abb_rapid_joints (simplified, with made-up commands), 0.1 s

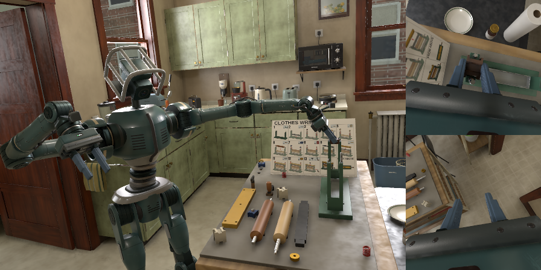R joints 108 72 -79 96 -88 78 10, 531 -386 388, 62 17 -76, 26 -97 0, 45. L joints 99 61 -99 40 -93 58 11, 590 679 234, 49 30 -82, 51 -86 -1, 29. Torso joints 490. Base. Camera 1371 -654 655, -78 59 -23, 62 78 -10
T_ROB_R: MoveAbsJ [108.0,72.4,-78.6,95.6,-88.2,78.2,9.9], v10, fine, tool0;
T_ROB_R: g_MoveTo 45.4;
T_ROB_L: MoveAbsJ [99.0,60.7,-99.0,39.6,-93.0,58.3,10.7], v10, fine, tool0;
T_ROB_L: g_MoveTo 29.0;
Set_torso [490.4];
Set_base [0.0,0.0,0.0];

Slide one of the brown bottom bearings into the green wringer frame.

T_ROB_R: MoveAbsJ [107.9,72.5,-78.6,95.6,-88.2,78.1,9.9], v10, fine, tool0;
T_ROB_L: MoveAbsJ [97.4,62.6,-100.6,43.4,-93.3,54.1,13.5], v200, fine, tool0;
T_ROB_L: g_MoveTo 27.2;
Set_base [0.1,0.1,0.0];
